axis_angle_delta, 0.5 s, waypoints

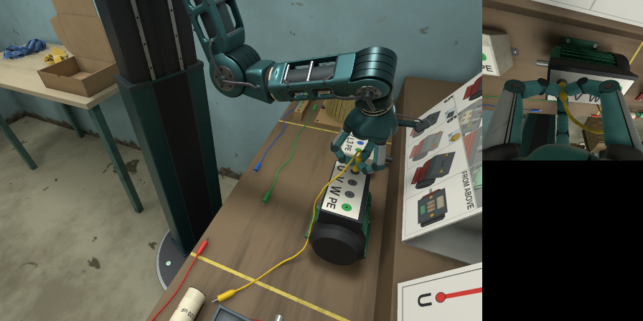R 437 167 932, 1 -6 -100, 6 -100 6, 8, tips 0 -12 135, 10 6 136, -11 6 136. Base. Camera 627 -317 1355, -59 47 -65, 65 76 -5

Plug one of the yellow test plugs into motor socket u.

position: -0.1 0.0 -1.8; rotation: 0.22 0.95 0.19 0.2; gripper: 0.0; thumb: 0.0 1.3 -0.9; index: -1.8 -1.0 -1.5; middle: 1.9 -1.1 -1.6
base: 0.0 0.0 0.0
